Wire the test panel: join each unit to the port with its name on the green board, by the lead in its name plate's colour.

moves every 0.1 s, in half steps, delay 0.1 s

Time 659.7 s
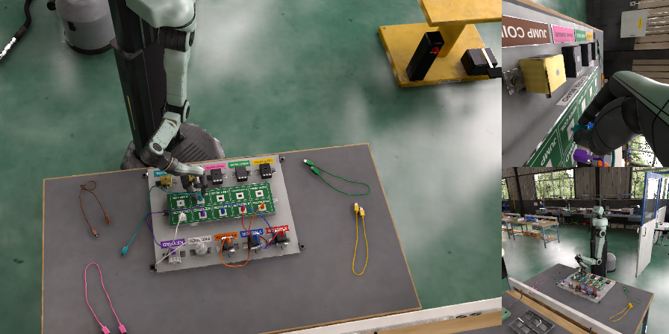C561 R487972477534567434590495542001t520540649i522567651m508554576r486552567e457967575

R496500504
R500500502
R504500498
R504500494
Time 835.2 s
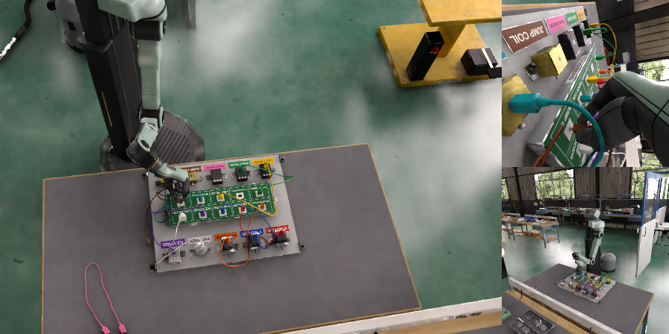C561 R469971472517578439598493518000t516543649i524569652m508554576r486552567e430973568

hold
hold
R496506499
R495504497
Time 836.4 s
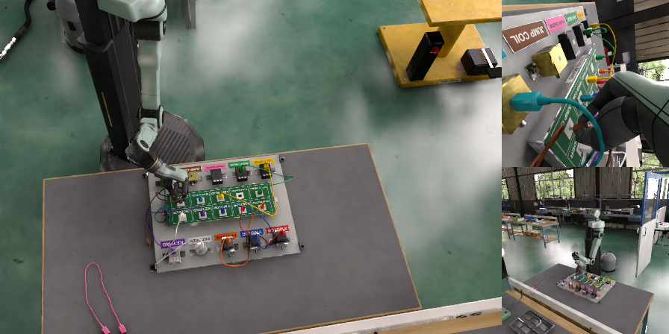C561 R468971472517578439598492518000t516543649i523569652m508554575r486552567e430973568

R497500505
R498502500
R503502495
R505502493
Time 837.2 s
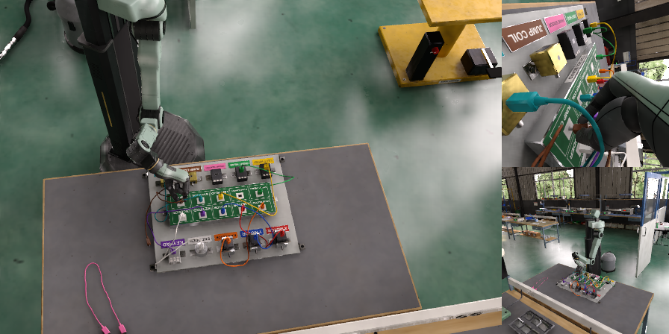C561 R469971472517578440598493518000t516543649i523569652m508554575r486552567e430973568

R498504502t505520494i502478492
R498504500
Ri504478492
hold
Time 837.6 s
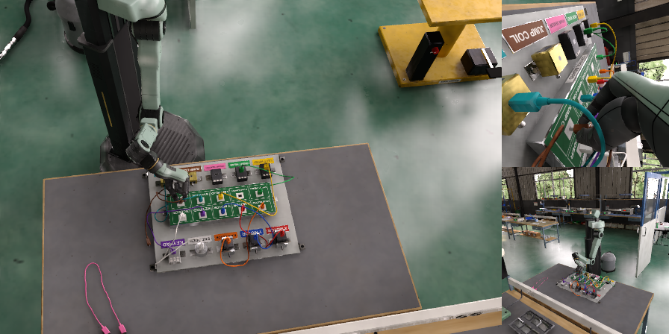C561 R468971472517578439598493518000t515543649i521569652m508554575r486552567e430973568

hold
R498498500
R498492502
Rt505518494i502480493
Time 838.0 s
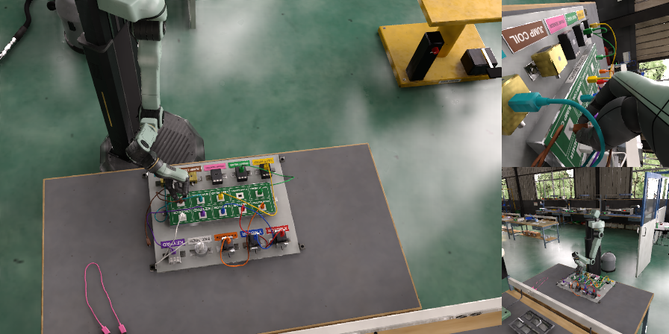C561 R468970472517578440598493518000t516543649i522569652m508554575r486552567e430973568

Rt504513496i501485495
R500498500t504511497i502487496
hold
hold
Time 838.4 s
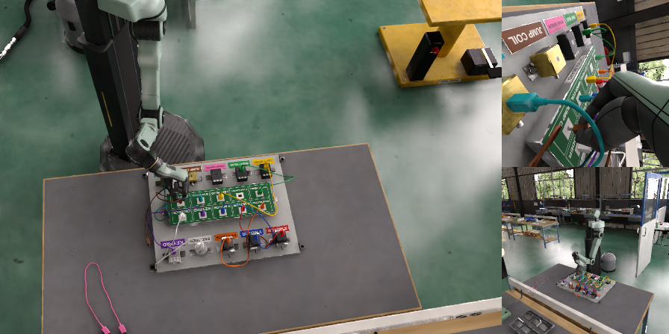C561 R468970472517578440598493518001t516542649i521569652m508554575r486552567e430973568

R500500502m500500501
R501500504
R503502504
R502504502
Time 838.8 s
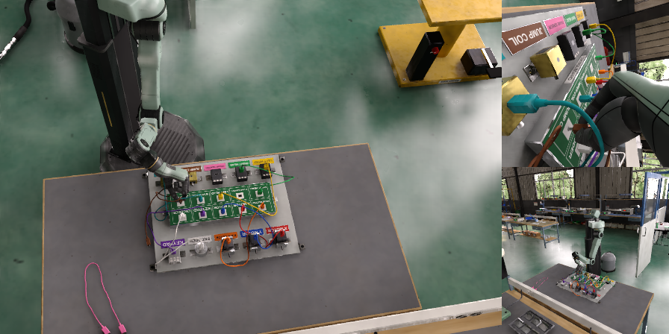C561 R468970473517578440598493518001t517542649i522569652m508554576r486552567e430973568

R500504500
R500504500
R500504500
R500506500t504513497i502486496r500500501
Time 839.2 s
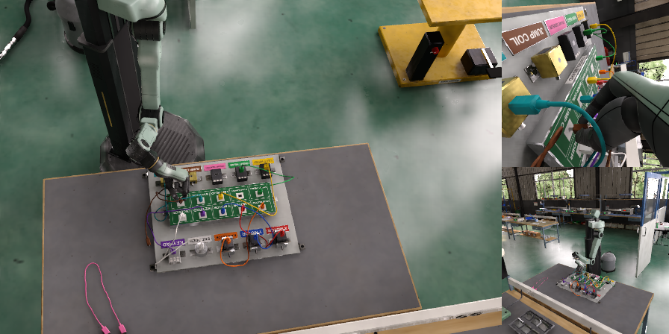C561 R468970473517578439598493518000t516542649i522569652m508554576r486552567e430973569

Rt504515496i502484495
Rt505516495i503482494
Rt505518495i503481494
Rt505519494i503479493
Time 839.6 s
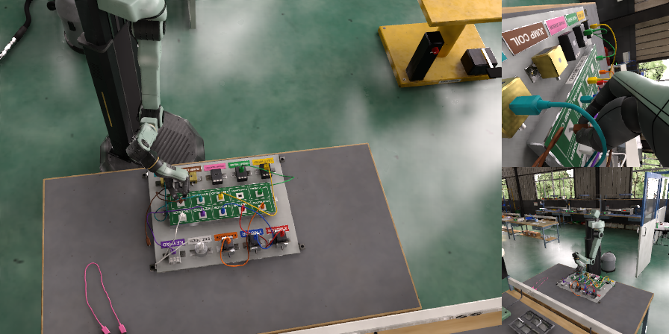C561 R469971473517578439598493518000t516542649i522569652m508554576r486552568e430973569

Rt505521494i503477492
hold
R500502498
R500500498t506521493m500500499r500500499
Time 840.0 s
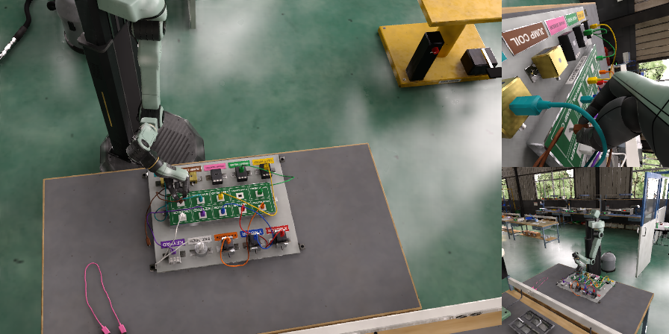C561 R469971473517578439598493518000t515543649i521569652m508554576r486552568e430973569

hold
hold
R499502496
Rt505518494i503480493
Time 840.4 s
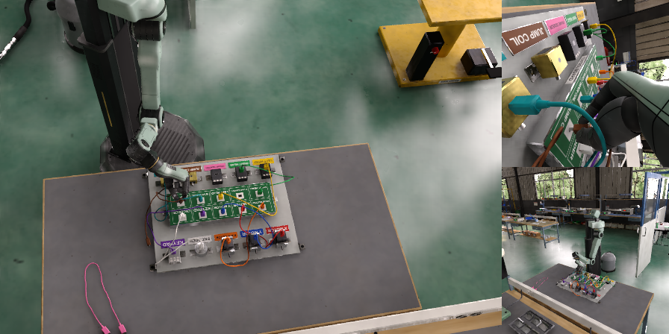C561 R469970473517578440598493518000t516543649i521569652m508554575r486552567e430973569

R499502496t505516495i503481494
Rt504512497i502485496
Rt505514496i503484495
Rt504516495i503482494
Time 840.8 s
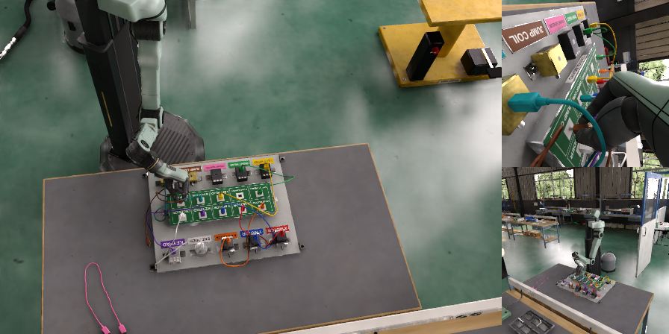C561 R468971472517578440598493518000t516542649i521569652m508554575r486552567e430973568

Rt504519495i503480494
Rt504520494i503479493
Rt505522493i504477492
R500498500i504476492
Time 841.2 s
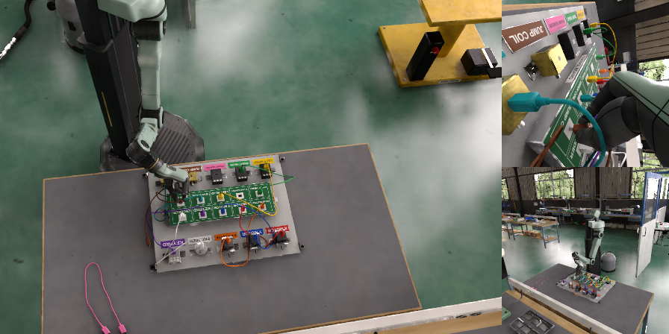C561 R468971472517578440598493518000t516542650i521569652m508554575r486552567e430973568

R502496500
R507496505t505519494i504480493
R509498509t504515496i502486496
R507502507
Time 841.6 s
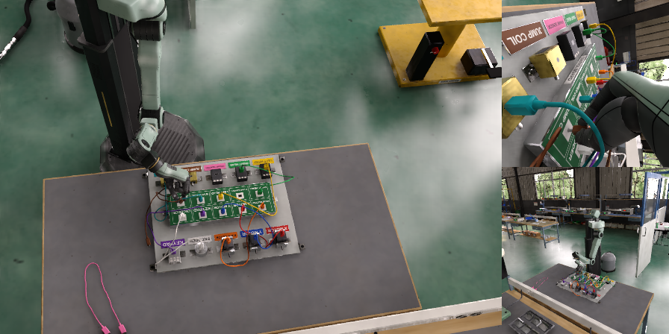C561 R469970473517578440598493518001t516540650i523565651m508554575r486552567e430973568

hold
R500502500
R500504500t505516496m500500501
Rt505517496r500500501
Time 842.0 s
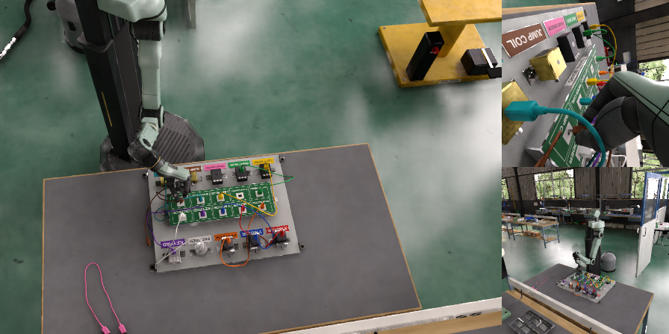C561 R470970473517578439598493518001t515540650i522566651m508554575r486552567e431973569

Rt505518495i502486495
Rt506520495i503484495
Rt506521494i503481493
Rt506521494i503479493
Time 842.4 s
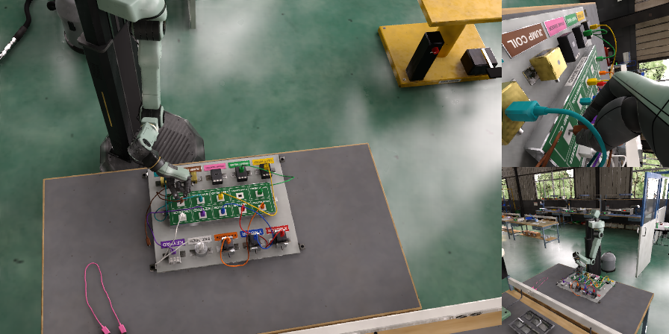C561 R470971473517578439598493518000t515541650i522567652m508554576r486552568e431974569

Rt506522494
R500498498t507523493i504477492
R497494496t507524493
R493496495t506522494i503481494m500500499r500500499
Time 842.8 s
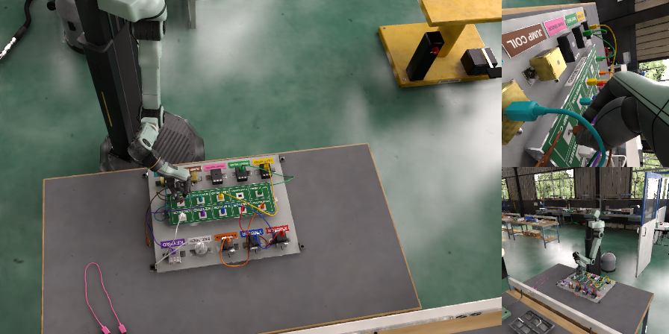C561 R470970473517578440598493518001t515540650i522566651m508554576r486552568e431974569

R491498495t506517496i502486496
R494502497t506516496i502488496
R498504498t505517496
hold
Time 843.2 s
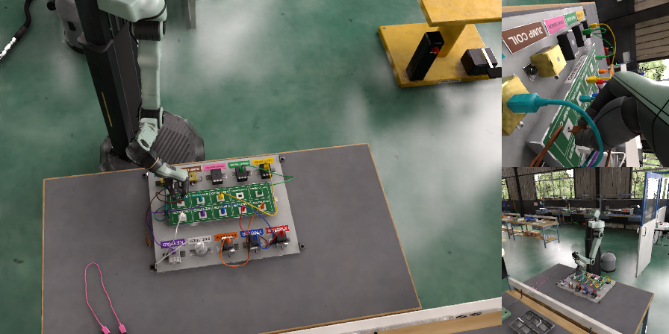C561 R468970472517578440598493518002t515539650i522565651m508554575r486552567e430973568

Rm500500501
hold
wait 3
R500502500
hold
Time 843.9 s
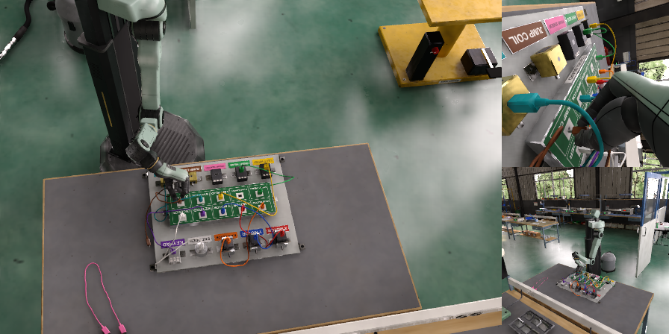C561 R468970472517578439598493518002t515538651i522564651m508554576r486552567e430973568

Rt505520495i502488496r500500501
Rt505521495i502486496
Rt506523494i503485495
R500502500t506525493i503482494
Rt506525493i503479493
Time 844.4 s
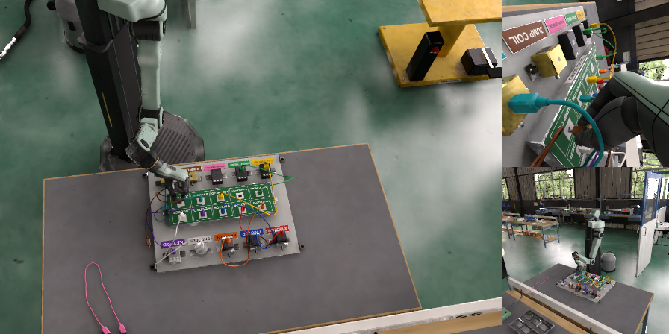C561 R468970472517578439598493518001t515540650i522566651m508554576r486552568e430973568

Rt506526492i503477492
Rt506524493i503480493m500500499r500500499
Rt507526492i504479492
R500498500503500495500t507524493i502480493
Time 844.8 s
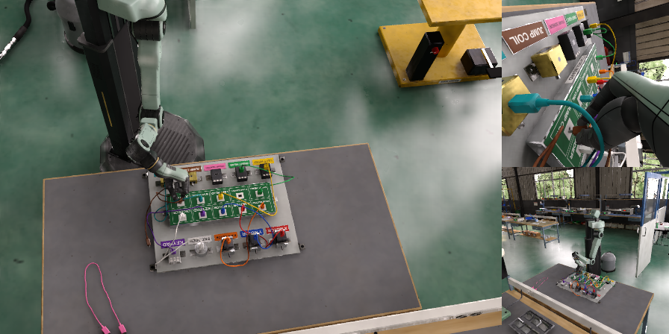C561 R468970472517578440598493518000t514540650i523565651m508554576r486552568e430973568

R502496500509500491500t507522494i501482493
Rt506515496i498486495
R500502500502500498500
Rt507518496
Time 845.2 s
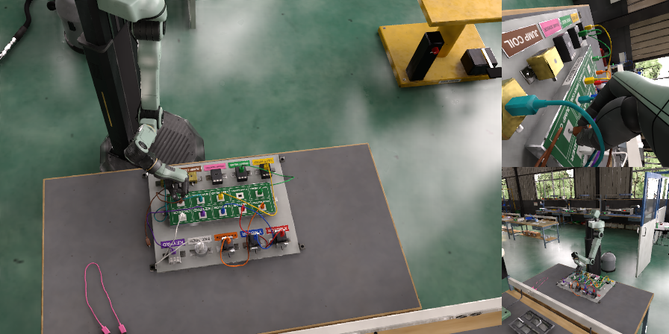C561 R469970472520579443598488518001t513539650i522565651m508554575r486552567e430973567

Rt507520495i502487496
Rt507519496i502488497
hold
Rt507520495i502486495
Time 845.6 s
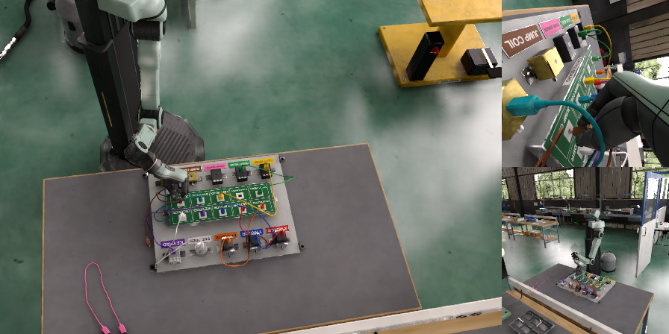C561 R469970472520579443598488518001t513539650i522565651m508554575r486552567e430973567

R502500500t507522494i502484494
Rt507524494i503482494
R502500502t507523494i502485495
Rt507519495i502489496
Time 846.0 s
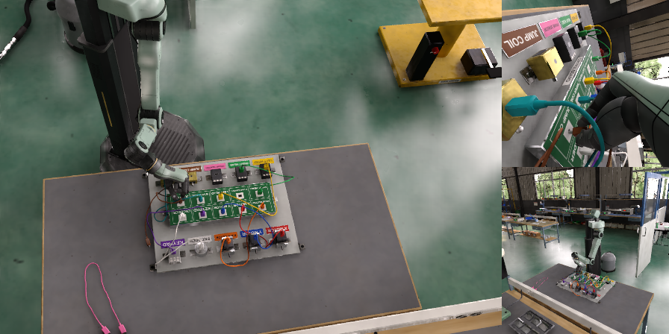C561 R469970472520579443598488518001t513538651i522564651m508554575r486552567e430973567

R502500502
hold
R502502500
R502504500
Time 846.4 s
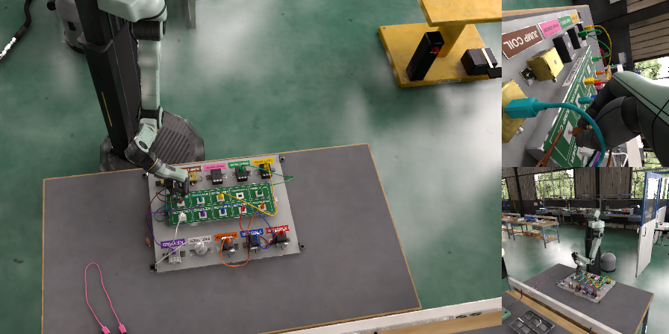C561 R469970473520579443598488518002t513538650i522563651m508554575r486552567e430973568

hold
R500506500t507521495i502487496m500500501
Rt507523494i502485495
Rt508525494i503484494
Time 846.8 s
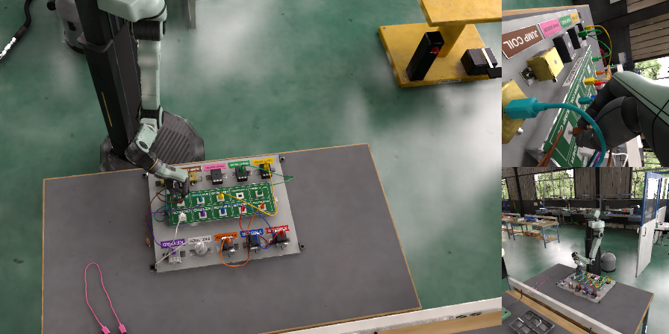C561 R469971473520579442598488518001t513538650i523564651m508554575r486552567e430973568

Rt508526493i503481493
Rt508527492i503479492
Ri502477491
hold
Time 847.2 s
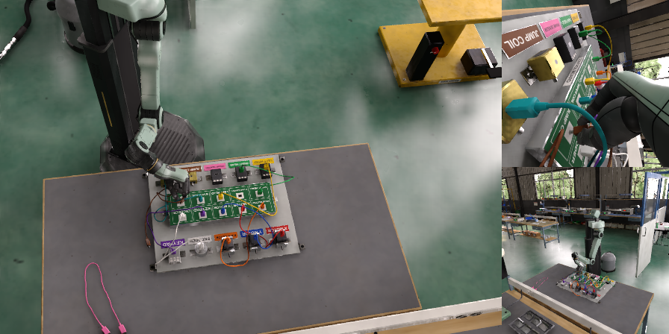C561 R469971473520579443598488518000t512542650i522566651m508554576r486552567e430973568

Rm500500499
R502502500
R502502498
R502502498
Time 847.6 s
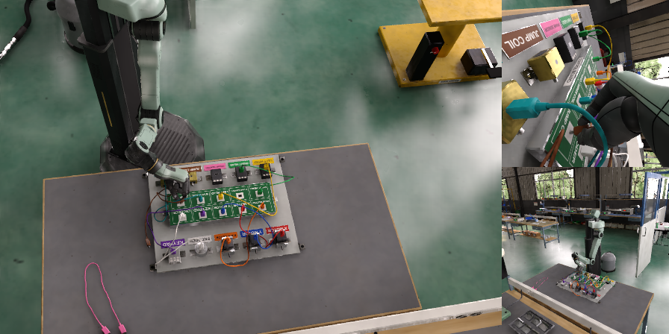C561 R469971473520579443598488518000t512542650i522566651m508554575r486552567e430973568

R502502498
R502504498
hold
R502502498
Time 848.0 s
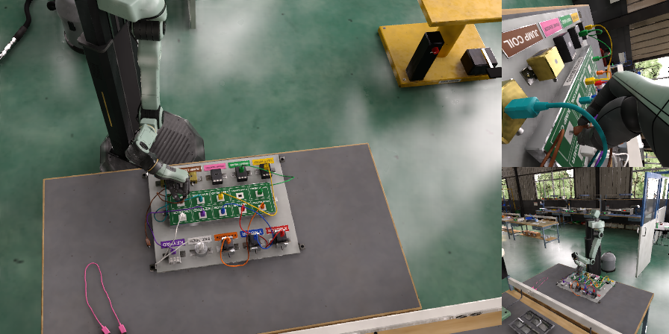C561 R470971472520579443598488518000t512542650i522566651m508554575r486552567e430973568

hold
hold
hold
R500504498
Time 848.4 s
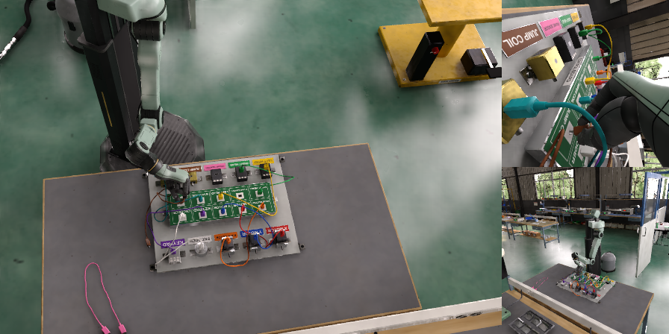C561 R470971472520579443598488518000t512542650i522566651m508554575r486552567e430973568

R498506498
R496506499
R496506499
R496506499
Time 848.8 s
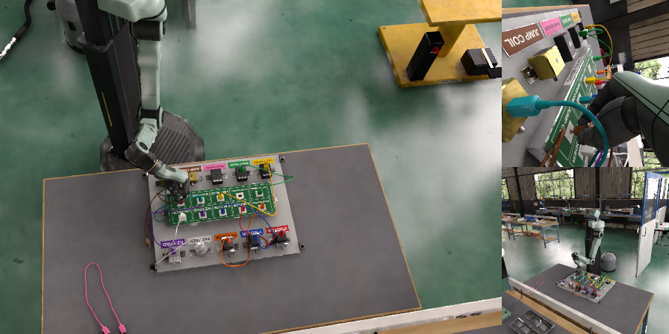C561 R469971472520579442598488518000t512542650i522567652m508554575r486552567e430973568

R494508499
hold
hold
hold
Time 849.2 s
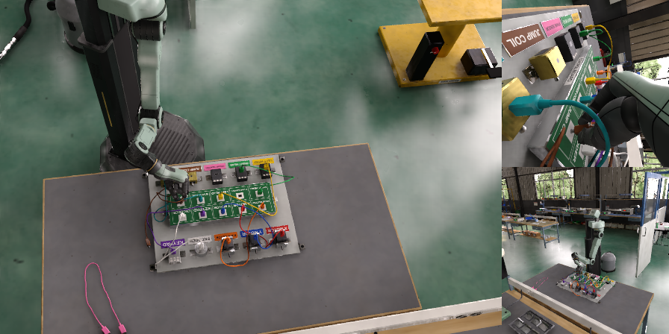C561 R469971472521579442598487518000t512543649i522568652m508554575r486552567e430973568

R496506499
R494506499
R492508499
R492508497
hold
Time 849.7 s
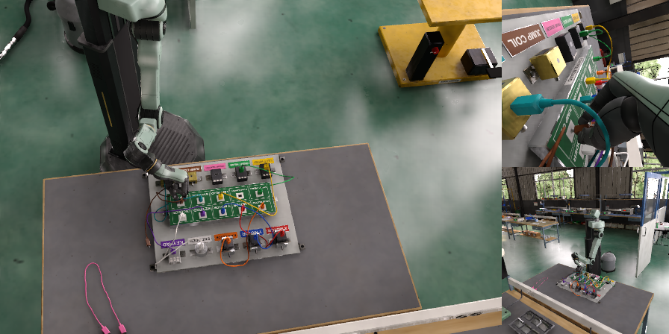C561 R469971473521579442598487518000t512543649i522568652m508554575r486552567e429973568

hold
hold
R494508497
R492510497
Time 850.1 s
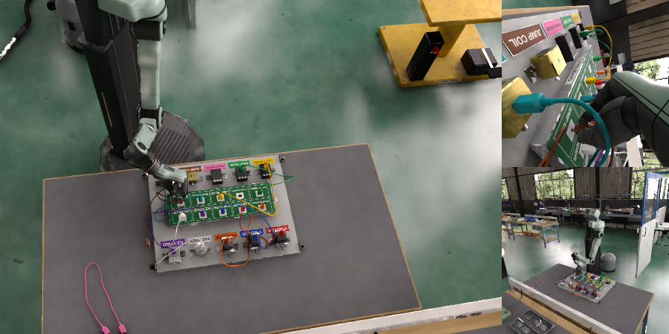C561 R468971472521579442598487518000t513544649i522569652m508554575r486552567e429973568

hold
R496512499
R495512497
R493512495
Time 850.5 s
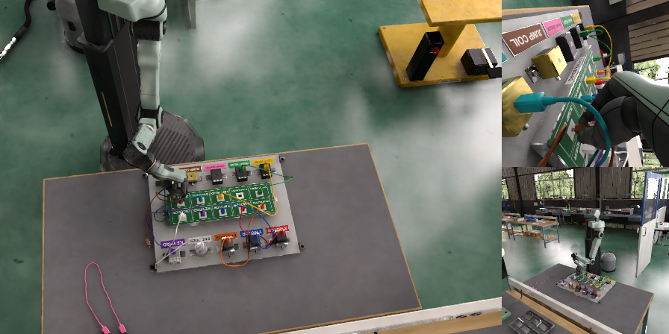C561 R468972473521579442597487518000t513544649i521569652m508554575r486552567e429973568

hold
hold
R494512497t508525492i505471490
Rt508526491i505470489
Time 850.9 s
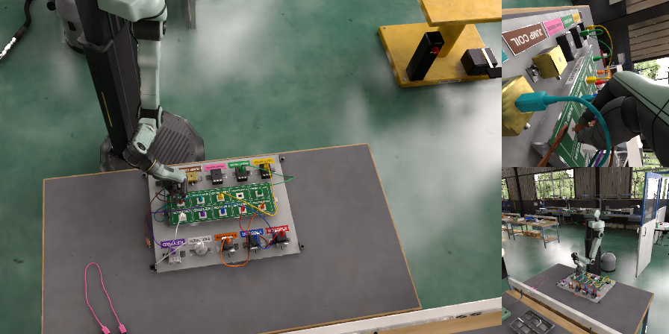C561 R468972472521579442597487518000t513544649i521569652m508554575r486552567e429973568

R495514497t508526491
R495516495
hold
hold
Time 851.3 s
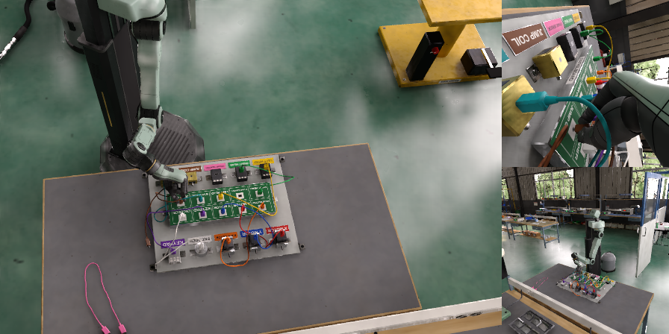C561 R468972472521579442597487518000t513544649i522569652m508554575r486552567e429973568

R497508496t509526491
R500504498
hold
hold
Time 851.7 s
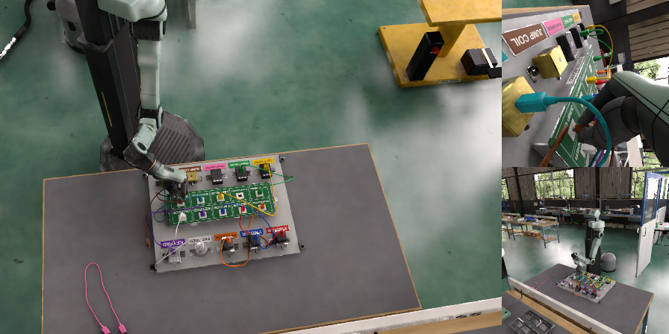C561 R468972472521579442598487518000t513544649i522569652m508554575r486552567e429973568

hold
R498504498t508517494i503480493m500499503r500499503
Rt507501498i499500498m500498509r500497507
Rt506489499i497514499m500501510r500498507
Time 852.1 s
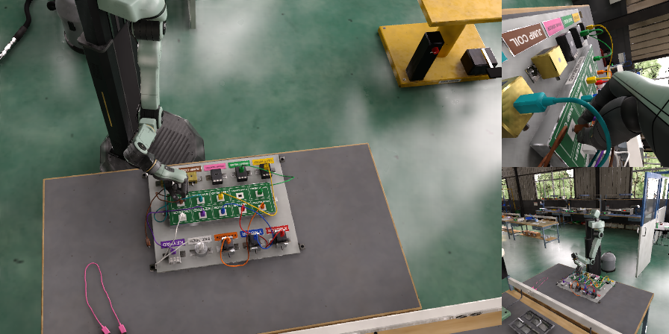C561 R468972472521579442598487518000t514544649i523569652m508553577r486551569e429973568

Rt506487500i498512498m500501509r500499507
Rt503488500i498511498m500500506r500499507
Rt501495500i499503499
Rt500499500
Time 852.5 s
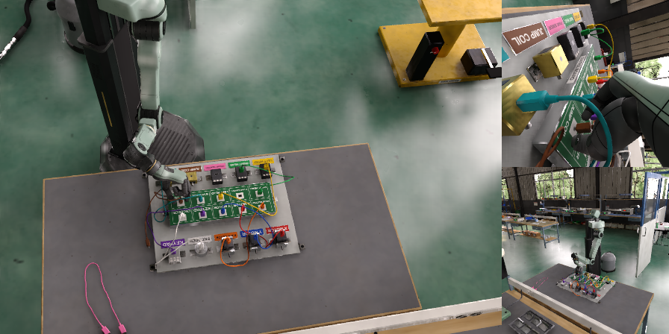C561 R468973472520579443598488518017t520531649i520582649m508553589r487548579e429973568

R500498500t500501500
R500490498496500501500i500499500
R502482498492502501500
R504478497490502503500
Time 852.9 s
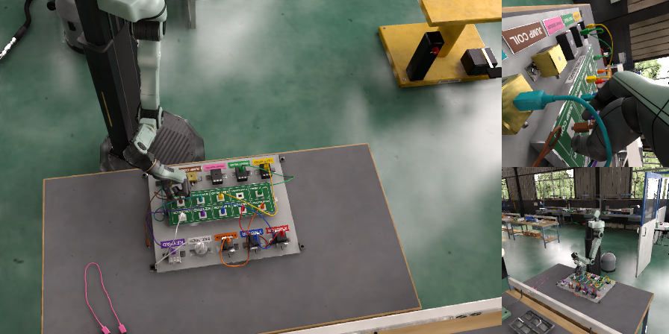C561 R468971472520578441598488518017t520531648i520581650m508553589r486548580e429973568

R504480497490500503500
R502488500
R500496500
hold
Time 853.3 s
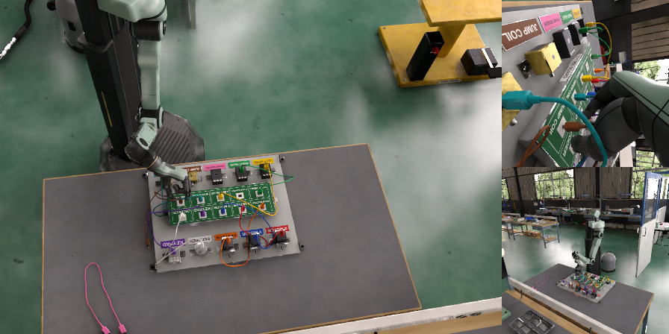C561 R468967471518575437598491518016t520531648i520581650m508553589r486548580e430973568

hold
Ri500501500
R502498502t499503500i500498500
Rt499504500i500497500
hold
Rt500504500i500496500
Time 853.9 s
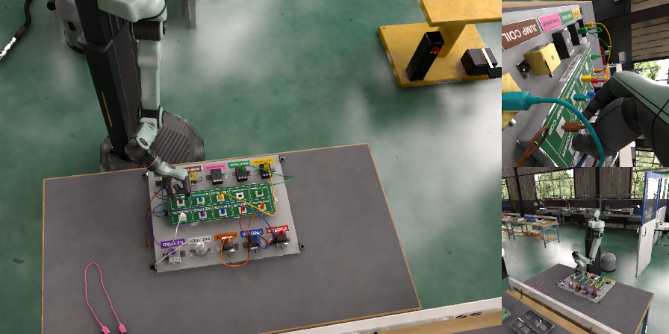C561 R468967471519575437598491518013t519534648i520579650m508553589r486548580e430973568

Rt500504500
Ri500496500
Rt500504500i500496500
Ri500496500
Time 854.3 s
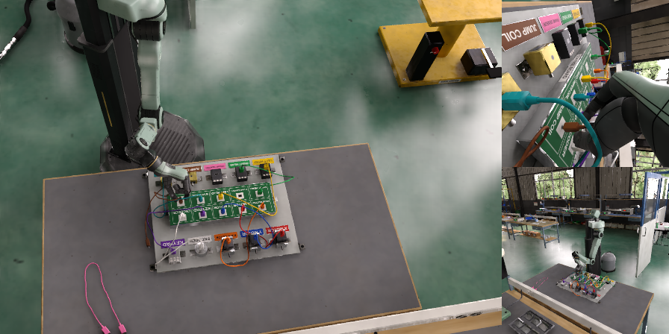C561 R468967471519575437598491518006t519538648i521575650m508553589r486548580e430973568

Rt500504500i500496500
Rt500504500i501496500
Rt500504500i501496500
Rt500504500i501496500
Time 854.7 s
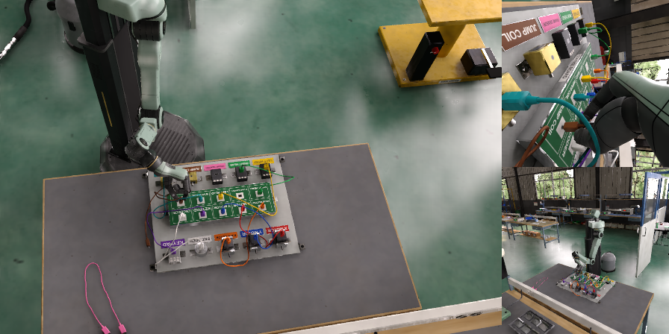C561 R468967471519575437598491518000t520542649i521571650m508553589r486548580e430973568

Rt500501500i500498500
Rt501507498i501493498m500500498r500501498
R500500500i501492498m500500496r500500497
Rt501507498r500500496
Rm500500496r500500496
